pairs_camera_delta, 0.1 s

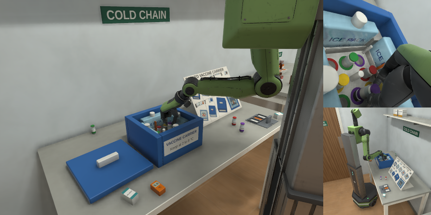R 39 73 968, 9 83 56, -96 -8 28, 8, tips 16 31 124, 16 62 125, 7 45 62, -10 44 55. Base. Camera 548, -4 -92 -39

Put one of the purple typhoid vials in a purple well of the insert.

position x=+1 y=+7 z=+2 rotation rx=+0.1 ry=+0.0 rz=+0.0 grip=-8 thumb thumb_x=+1 thumb_y=+11 thumb_z=-3 index index_x=+2 index_y=-10 index_z=-3 middle middle_x=+0 middle_y=+0 middle_z=+1 ring ring_x=+0 ring_y=+0 ring_z=+0
